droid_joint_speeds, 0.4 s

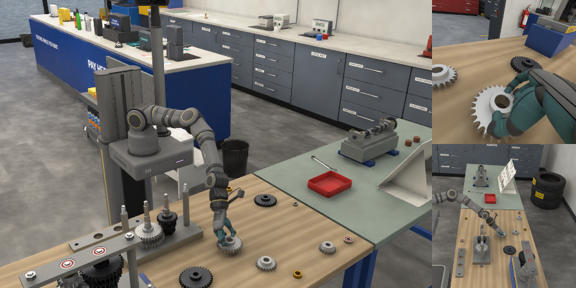R joints -30 79 -52 63 35 18 76, 717 -19 848, 48 21 -85, 40 -92 0, 19, tips 14 17 91, 15 59 92, 5 38 52. Torso joints 575. Base. Camera 1614 -727 1733, -74 53 -41, 59 81 0

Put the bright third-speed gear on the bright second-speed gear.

[-0.01, -0.14, 0.04, 0.14, -0.02, -0.03, -0.10, 0.95, 0.000, 0.000, 0.000, 0.000, 0.000, 0.000, 0.000, 0.000, 0.000, 0.000, 0.000, 0.000, 0.000]
